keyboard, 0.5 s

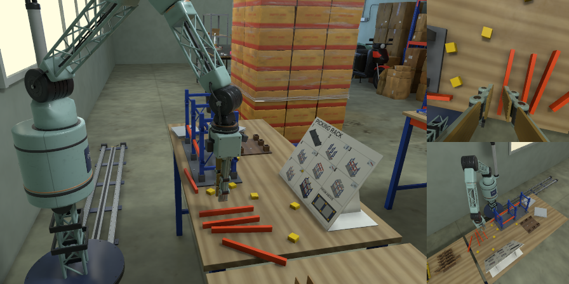R 37 581 980, -2 100 2, 27 2 -96, 24. Base. Camera 658, 0 37 93, 100 -1 0

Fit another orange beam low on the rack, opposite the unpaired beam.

> d16 f9 s12 e3
